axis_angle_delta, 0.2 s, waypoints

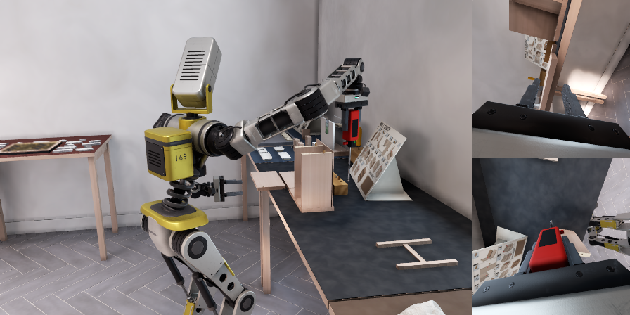R 448 -402 1147, 0 1 -100, -98 18 0, 42. L 358 137 808, 85 -53 0, 0 0 -100, 44. Base. Camera -771 -1313 1432, 59 77 -25, 79 -62 -3

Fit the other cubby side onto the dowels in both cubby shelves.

right position: 0.0 0.0 0.0; rotation: -0.29 0.10 -0.95 0.5; gripper: 3.2
left position: 2.3 0.3 0.0; rotation: -0.27 -0.27 -0.93 0.8
base: 0.0 0.0 0.0
